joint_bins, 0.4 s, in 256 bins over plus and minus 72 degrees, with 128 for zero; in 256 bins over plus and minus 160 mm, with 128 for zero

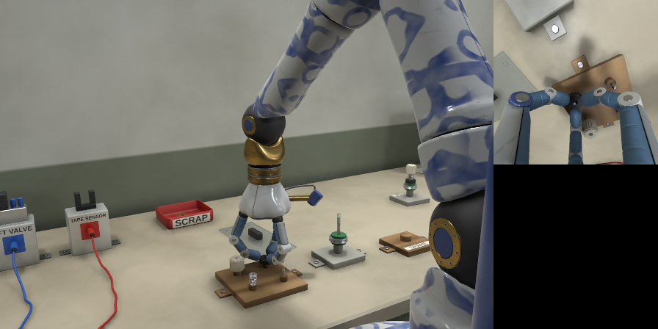R joints 15 25 22 117 -14 41 -108, 461 27 28, 0 0 -100, -56 83 0, 19, tips 0 -19 132, 15 9 132, -15 9 132. Torso joints 499. Base. Camera -187 387 379, 87 -44 -23, -45 -89 -3

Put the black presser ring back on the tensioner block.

131 122 130 126 132 135 125 8 128 128 128 128 128 128 128 128 128 128 128 128 128
